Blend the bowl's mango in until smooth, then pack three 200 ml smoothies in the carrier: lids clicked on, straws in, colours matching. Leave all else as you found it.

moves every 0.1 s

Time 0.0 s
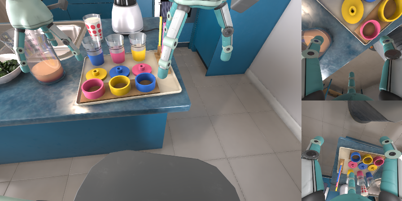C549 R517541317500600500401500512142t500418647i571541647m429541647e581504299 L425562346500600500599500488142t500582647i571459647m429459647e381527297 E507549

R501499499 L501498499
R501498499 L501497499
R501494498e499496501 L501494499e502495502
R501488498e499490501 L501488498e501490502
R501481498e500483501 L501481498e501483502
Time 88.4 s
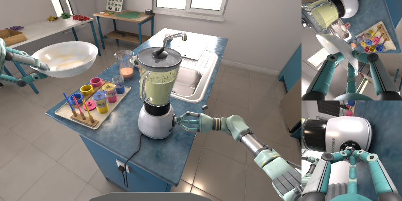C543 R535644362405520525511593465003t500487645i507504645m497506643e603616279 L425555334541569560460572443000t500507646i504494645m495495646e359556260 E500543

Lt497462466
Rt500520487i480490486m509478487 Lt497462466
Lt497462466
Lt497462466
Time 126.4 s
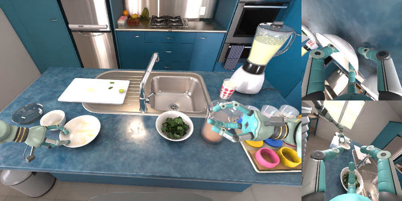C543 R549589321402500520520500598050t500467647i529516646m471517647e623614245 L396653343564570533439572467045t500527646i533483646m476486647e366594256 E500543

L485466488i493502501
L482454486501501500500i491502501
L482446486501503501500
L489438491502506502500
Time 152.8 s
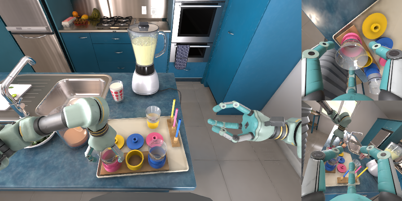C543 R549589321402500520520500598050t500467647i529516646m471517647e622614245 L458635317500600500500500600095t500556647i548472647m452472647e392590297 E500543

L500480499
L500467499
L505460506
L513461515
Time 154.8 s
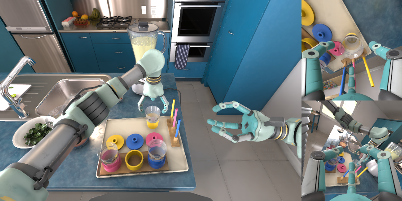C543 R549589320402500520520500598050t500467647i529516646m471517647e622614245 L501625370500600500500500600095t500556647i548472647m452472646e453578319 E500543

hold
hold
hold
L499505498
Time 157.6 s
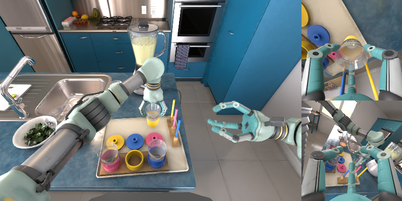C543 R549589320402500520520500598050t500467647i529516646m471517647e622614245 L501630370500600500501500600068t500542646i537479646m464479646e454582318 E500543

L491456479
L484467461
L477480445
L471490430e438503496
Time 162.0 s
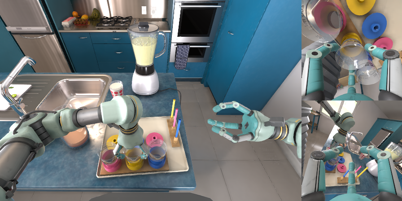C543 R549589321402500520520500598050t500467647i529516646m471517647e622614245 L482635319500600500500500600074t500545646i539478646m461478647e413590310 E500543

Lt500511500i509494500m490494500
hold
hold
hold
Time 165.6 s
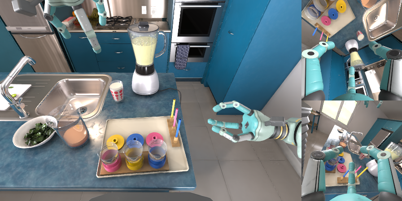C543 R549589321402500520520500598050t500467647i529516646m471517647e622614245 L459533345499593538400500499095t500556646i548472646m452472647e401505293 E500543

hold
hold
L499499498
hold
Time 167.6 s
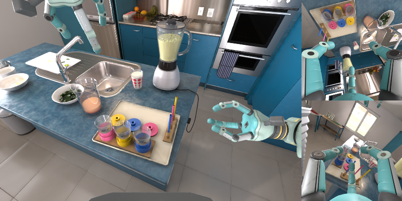C543 R549589321402500520520500598050t500467647i529516646m471517647e621614246 L459533345499593538400500499095t500556646i548472646m452472647e399505294 E500543

L495500499500500499500 B492470529
L495500500 B495482518
B498492509
B500494506
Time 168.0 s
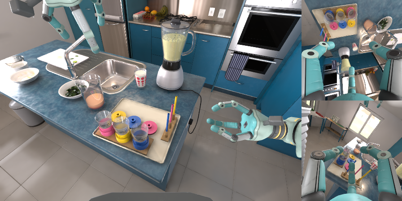C543 R548589321402500520520500598050t500467647i529516646m471517647e620614246 L458533345500593538400500499095t500556646i548472646m452472647e398505294 E500543

B501489511
B502479520
B503470529
B504461537
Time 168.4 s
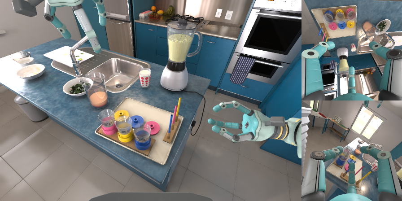C543 R550588321402501520520500598050t500467647i529516646m471517647e627614246 L459533345501593538400501499095t500556646i548472646m452472647e405505293 E500543

B505454544
B507449550
B508444555
B508440559
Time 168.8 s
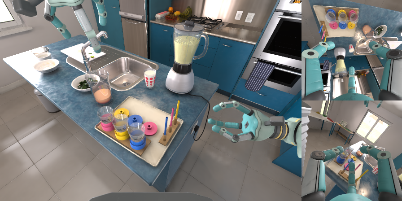C543 R549589321402500520520500598050t500467647i529516646m471517647e622614246 L459533345500593538400500499095t500556646i548472646m452472647e400505295 E500543

B508437562
B509435564
B510434564
B509435563
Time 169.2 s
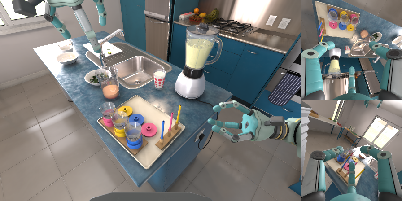C543 R549589321402500520520500598050t500467647i529516646m471517647e623614246 L459533345500593538400501499095t500556646i548472646m452472647e401505294 E500543

B509437562
B508440559
B508444555
B506449550
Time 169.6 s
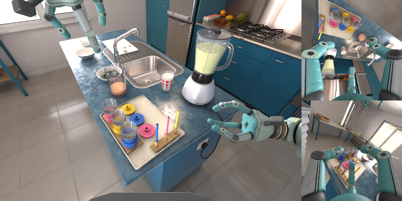C543 R549589321402500520520500598050t500467647i529516646m471517647e621614246 L458533345500593538400500499095t500556646i548472646m452472647e399505294 E500543

B506455544
B504463537
B503471529
B502479521
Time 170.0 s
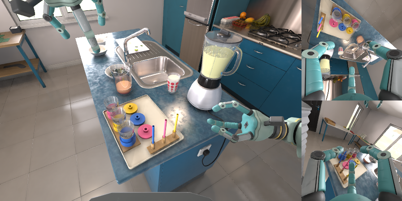C543 R549589321402500520520500598050t500467647i529516646m471517647e621614245 L458533345500593538400500499095t500556646i548472646m452472647e398505293 E500543

B501487512
B501494504
B500496501
B501492503
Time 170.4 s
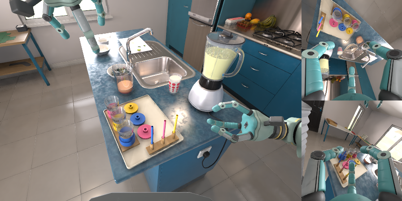C543 R549589321402500520520500598050t500467647i529516646m471517647e622614245 L458533345500593538400500499095t500556646i548472646m452472647e400505293 E500543

B501485506
B502478507
B502472509
B503467511
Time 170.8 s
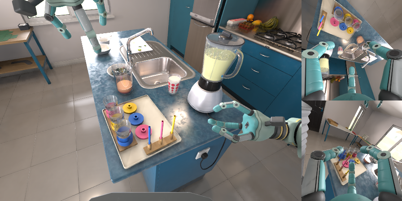C543 R550589321402501520520500598050t500467647i529516646m471517647e624614245 L459533345500593538400501499095t500556646i548472646m452472647e402505294 E500543

B504462513
B505458514
B505454516
B505449517
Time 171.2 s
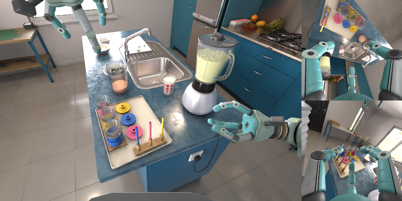C543 R549589321402500520520500598050t500467647i529516646m471517647e623614245 L459533345500593538400500499095t500556646i548472646m452472647e401505294 E500543

B505445519
B506441520
B507439521
B507436521
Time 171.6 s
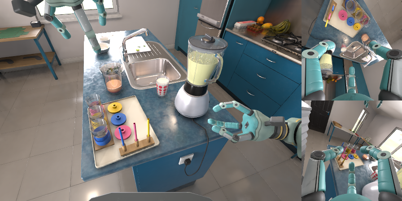C543 R549589321402500520520500598050t500467647i529516646m471517647e623614245 L459533345500593538400501499095t500556646i548472646m452472647e401505294 E500543

B507434522
B507431523
B508430524
B508430524
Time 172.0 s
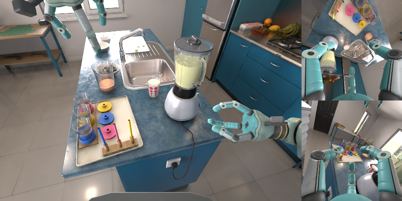C543 R549589321402500520520500598050t500467647i529516646m471517647e623614245 L459533345500593538400500499095t500556646i548472646m452472647e401505294 E500543

B508430524
B507430523
B507431523
B507432523
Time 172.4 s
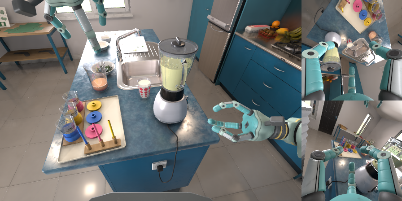C543 R549589321402500520520500598050t500467647i529516646m471517647e622614245 L459533345500593538400500499095t500556646i548472646m452472647e400505294 E500543

B507434523
B507436522
B507439521
B506442519
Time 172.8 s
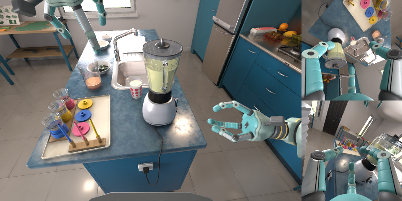C543 R549589321402500520520500598050t500467647i529516646m471517647e622614245 L459533345500593538400500499095t500556646i548472646m452472647e400505294 E500543

B506446518
B505450517
B505454516
B504459514
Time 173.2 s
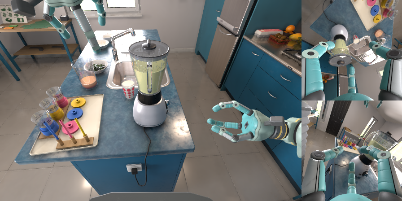C543 R549589321402500520520500598050t500467647i529516646m471517647e621614245 L458533345500593538400500499095t500556646i548472646m452472647e399505293 E500543

B504464512
B503469510
B502474509
B501480507
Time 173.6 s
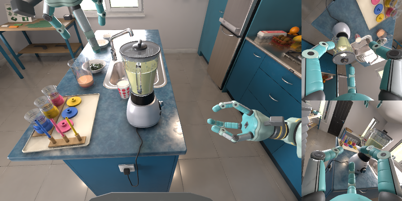C543 R549589321402500520520500598050t500467647i529516646m471517647e621614245 L458533345500593538400500499095t500556646i548472646m452472647e399505293 E500543

B501486505
B501492503
hold
hold
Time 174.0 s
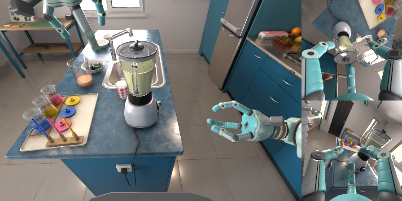C543 R549589321402500520520500598050t500467647i529516646m471517647e621614245 L458533345500593538400500499095t500556646i548472646m452472647e399505293 E500543

hold
hold
hold
hold
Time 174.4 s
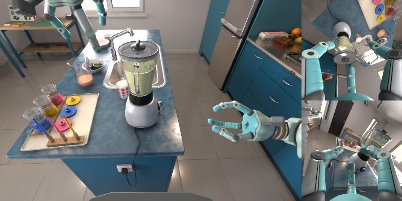C543 R549589321402500520520500598050t500467647i529516646m471517647e623614245 L459533345500593538400500499095t500556646i548472646m452472647e401505294 E500543

hold
hold
hold
L503500505t500497500i498502500m502501500
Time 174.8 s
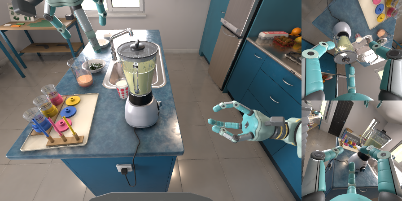C543 R549589321402500520520500598050t500467647i529516646m471517647e622614245 L459533345500593538400500499095t500556646i548472646m452472647e400505294 E500543

L509502514t500488500i490506500m510506500
L522505530500501500500t500487500i489506500
L533507546500502500500t500488500i489506500m510506500
L542509558500503500500t500489500i490506500m510506500
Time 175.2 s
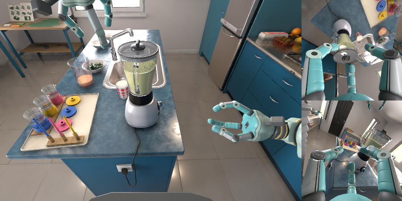C543 R549589321402500520520500598050t500467647i529516646m471517647e623614245 L463534350500593537400500499075t500545647i540477646m460477647e407506299 E500543

L547511565500503500500t500488500i490506500m510506500
L549511567501503500500t500488500i490506500m510506500
L548512567501503500500t500489500i490506500m511506500
L542516558t500495500i496502500m504503500
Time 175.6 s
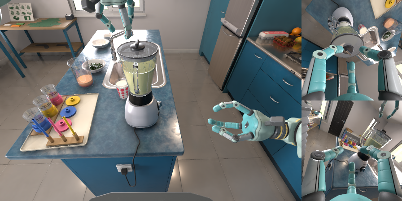C543 R549589320402500520520500598050t500467647i529516646m471517647e622614245 L478538373501593537400500503046t500529647i527484647m472484647e427511310 E500543

L533522546501502500500t500497500i496503500m505503500
L521530529t500497499i496502499m504502499
L510534515t500490496i487507495m513507495
L502532505t500497499i497502499m504502499
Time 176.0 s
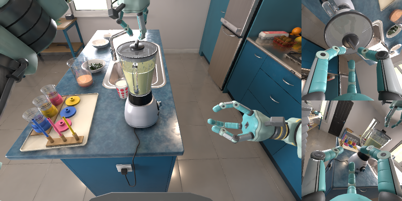C543 R549589320402500520520500598050t500467647i529516646m471517647e622614245 L487546385502593537400500505032t500524645i521488645m479488646e441519315 E500543

L498526500t500502501i502499501m499499501
L498518498
L499512498
L500506498
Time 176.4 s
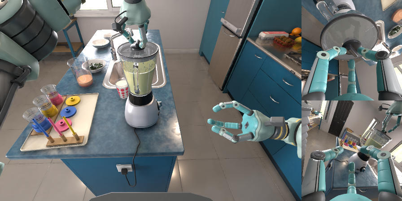C543 R549589320402500520520500598050t500467647i529516646m471517647e622614245 L487552385502593537400500505033t500525646i520488645m478487646e439523317 E500543

hold
hold
Li506497503
Li506496504
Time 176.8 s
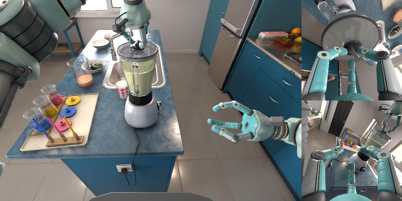C543 R549589321402500520520500598050t500467647i529516646m471517647e622614245 L487553386502593537400500505032t500525646i519489644m478487646e439523317 E500543

Li507496504
Lt500496500i503498503m503502500
Li500500502m504503500
Lt500495500
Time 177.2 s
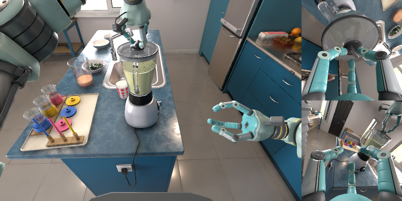C543 R549589321402500520520500598050t500467647i529516646m471517647e622614246 L487553386502593537400500505029t500523646i518490645m480488647e439523318 E500543

Lt500496500i499500502m504503500
Lt500496500i499500502m504502500
Lt500501500i500501502m504502500
Lt500501500i499501502m504502500
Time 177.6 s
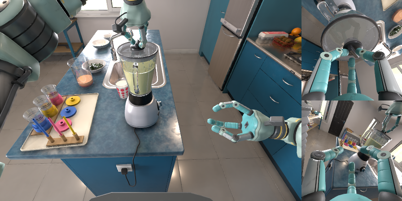C543 R549589321402500520520500598050t500467647i529516646m471517647e622614245 L487553386502593537400500505020t500520647i514491645m484491647e439523317 E500543

Li499502502m504502500
Lm504502500
Li499502501m504503500
Li498502501m504503500
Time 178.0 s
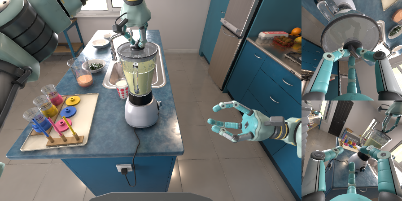C543 R549589321402500520520500598050t500467647i529516646m471517647e622614245 L487553386502593537400500505015t500521647i511493645m488493647e439523317 E500543

Lm505503500
Li498502501m505503500
Li498502501m505503499
Lt500493497i494504496m509506494
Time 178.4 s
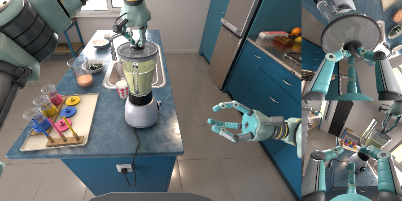C543 R549589321402500520520500598050t500467647i529516646m471517647e622614245 L487554386502593537400500505010t500521647i508495646m492495648e438523317 E500543

Lt500477488i477514481m526515478
Lt500465477i465521462m538522458
Lt500469480i469519468m534521464
Lt500474485i472517474m530519471
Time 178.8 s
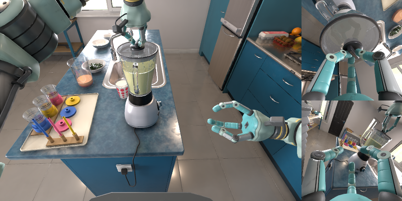C543 R549589320402500520520500598050t500467647i529516646m471517647e622614245 L487554386502593537400500505004t500517645i505496644m495496645e438524317 E500543

L498495498m531519470
L498491498
L498483498
L498474497t500471481i469519468m534521464
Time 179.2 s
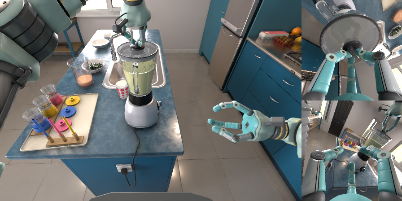C543 R549589320402500520520500598050t500467647i529516646m471517647e622614245 L487554386502593537400500505004t500517645i505496644m495496645e439523317 E500543

L498466497t500468478i466521462m536523458
L499470496i466521463m536522459
L500475497t500473483i470518471m532520467
L499481498t500470480i467520465m535522461
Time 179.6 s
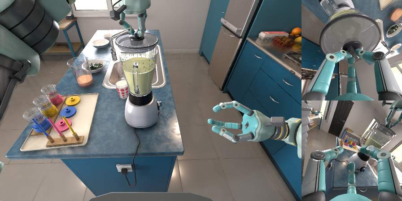C543 R549589320402500520520500598050t500467647i529516646m471517647e622614245 L487544386502593537400500505004t500517645i505496644m495496645e443518315 E500543

L499488499t500467477i465522460m537523456
Lt500465475i464523457m539524452
hold
hold
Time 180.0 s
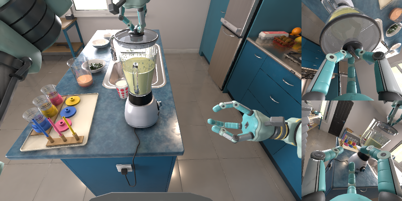C543 R549589320402500520520500598050t500467647i529516646m471517647e622614245 L487541386502593537400500505004t500517645i505496644m496496645e444516314 E500543

hold
hold
L492498492
L484497485
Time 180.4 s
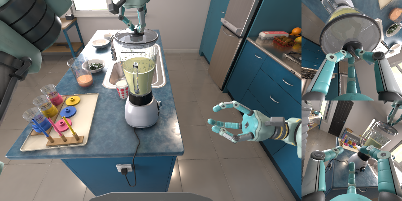C543 R549589320402500520520500598050t500467647i529516646m471517647e622614245 L487541385502593537400500505004t500517645i505496644m496496645e444516314 E500543

L468495473
L454493461
L442492451501500499500
L435491444
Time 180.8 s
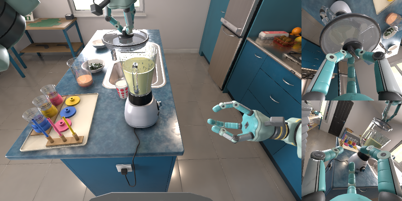C543 R549589320402500520520500598050t500467647i529516646m471517647e622614244 L478540378502593538400500505004t500517645i505496644m496496645e426515311 E500543

L432492441
L432492441500500500500
L435496443
L440502448500500500500
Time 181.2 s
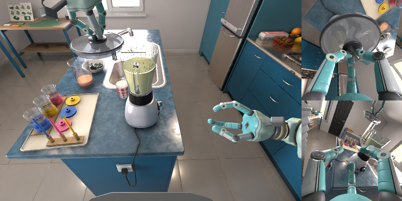C543 R549589320402500520520500598050t500467647i529516646m471517647e622614245 L457538360502592539400501505004t500517645i505496644m496496645e402513300 E500543

L452518458
L464535469
L480556482
L491571492e477549504
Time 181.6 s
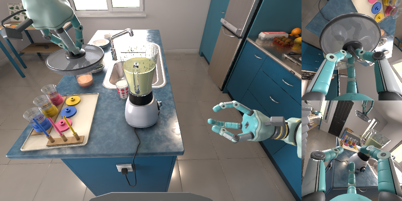C543 R549589321402500520520500598050t500467647i529516646m471517647e623614245 L444546349502592540400501505004t500517645i505496644m496496645e387519292 E500543

L499580498t500467477i465522460m537523456
L503584501t500472482i469519469m533521465
L504585502t500475485i472517474m530519470
L504586501
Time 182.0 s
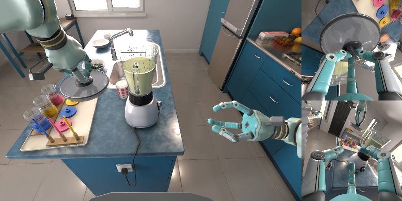C543 R549589321402500520520500598050t500467647i529516646m471517647e622614245 L444571349502592539400500504004t500517645i505496644m496496645e382536295 E500543

L503586501t500471481i469519468m533521464
L503587501t500468478i466521462m536523458
L503587501t500465475i463522457m538524452
L504587501e502562501
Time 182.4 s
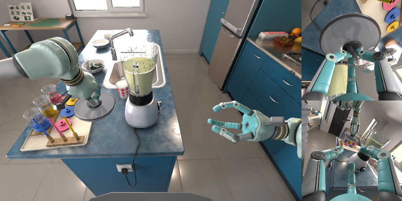C543 R549589321402500520520500598050t500467647i529516646m471517647e622614245 L445598350502592539400501504004t500517645i505496644m496496645e381553296 E500543

L504586501e504562499
L504586501
L503586501
L503584501
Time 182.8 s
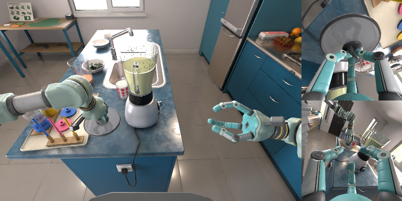C543 R549589321402500520520500598050t500467647i529516646m471517647e622614245 L447625351502592539400501504004t500517645i505495644m496496645e382571296 E500543

L502572501
L502557500
L501540499
L500527499
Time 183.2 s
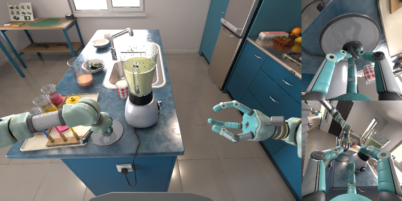C543 R549588321402500520520500598050t500467647i529516646m471517647e623614245 L447645352502592539400501505004t500517645i505495644m496496645e385583294 E500543

L500517499t500467477i465522460m537523456
L499510499
Lt500466475i464523457m538524452
hold
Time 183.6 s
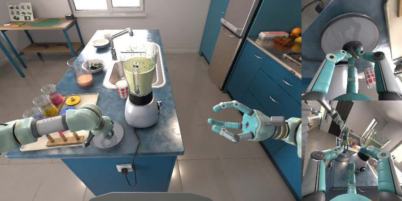C543 R549588321402500520520500598050t500467647i529516646m471517647e623614245 L447650352503592539400501505004t500517645i505496644m496496645e385586293 E500543

hold
Lt500473483i470519470m532520467
Lt500490495i488507492m513508491
Lt500501500i501500500m499500500
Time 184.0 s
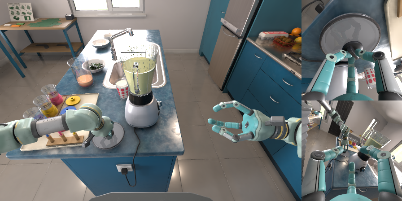C543 R549589321402500520520500598050t500467647i529516646m471517647e622614245 L447650352503592539400501505004t500517645i505495644m495496645e385586293 E500543

Lt500502500i502499500m499499500
Lt500503500i502499500m498499500
Lt500503500i503499500m497499499
Lt500513501i514493501m484492500
